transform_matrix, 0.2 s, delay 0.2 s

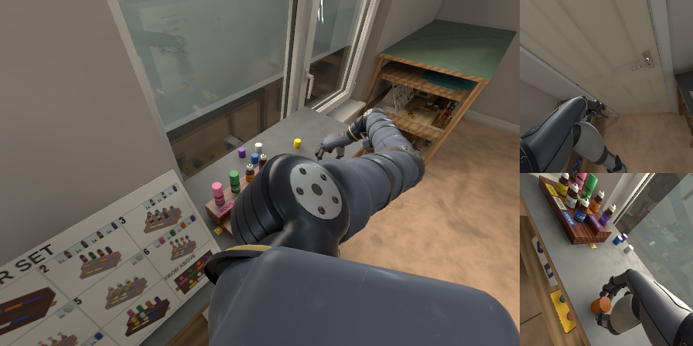R -45 -747 32, 0 0 -100, 100 -1 0, 24, tips 15 26 124, 24 64 125, 6 64 125, -10 40 66, -21 39 59. L 440 320 475, 0 0 -100, -100 0 0, 96, tips 15 12 123, 21 -106 124, 4 -106 125, -13 -107 122, -28 -104 102. Base. Head -77 46. Camera 68 -78 623, 16 -68 -72, -97 -22 0
right matrix: 0.010 1.000 0.002 -0.045 1.000 -0.010 0.002 -0.747 0.002 0.002 -1.000 0.032; gripper: 0.024; thumb: 0.015 0.026 0.124; index: 0.024 0.064 0.125; middle: 0.006 0.064 0.125; ring: -0.010 0.040 0.066; little: -0.021 0.039 0.059
left matrix: 0.000 -1.000 -0.001 0.440 -1.000 0.000 -0.001 0.320 0.001 0.001 -1.000 0.475; gripper: 0.096; thumb: 0.015 0.012 0.123; index: 0.021 -0.106 0.124; middle: 0.004 -0.106 0.125; ring: -0.013 -0.107 0.122; little: -0.028 -0.104 0.102
base: 0.000 0.000 0.000
head: -1.345 0.804

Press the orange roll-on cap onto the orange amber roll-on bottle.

right matrix: 0.010 1.000 0.002 -0.045 1.000 -0.010 0.003 -0.747 0.003 0.002 -1.000 0.042; gripper: 0.006; thumb: 0.018 0.054 0.114; index: 0.022 0.051 0.121; middle: 0.005 0.051 0.119; ring: -0.010 0.040 0.060; little: -0.020 0.040 0.054
head: -1.344 0.804
